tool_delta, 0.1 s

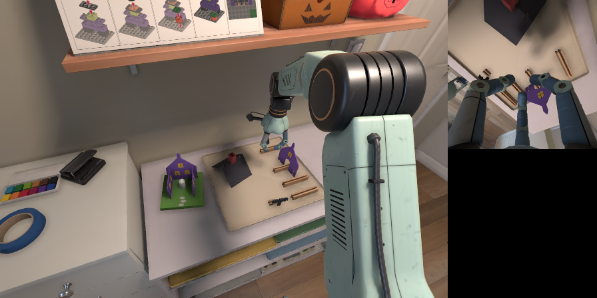R 178 534 560, 0 100 0, 72 0 70, 30, tips 0 -23 147, 20 11 147, -20 12 146. Base. Camera 710, 0 70 71, 100 0 0

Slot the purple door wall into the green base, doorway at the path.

R477545490499499517499t500500500i499499500m500500500 B500500500
